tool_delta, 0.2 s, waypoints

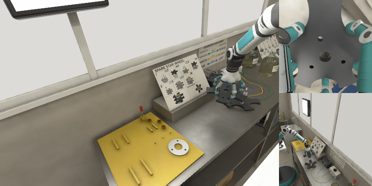R 479 491 771, 3 98 19, 96 -8 25, 124, tips 0 -72 148, 67 -22 147, 42 56 147, -40 55 147, -67 -23 147. Base. Camera 1489, -8 48 87, 99 16 0

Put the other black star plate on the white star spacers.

R505553505501493525485t500535497i447512489m469457489r527456489l552519488 B500500500
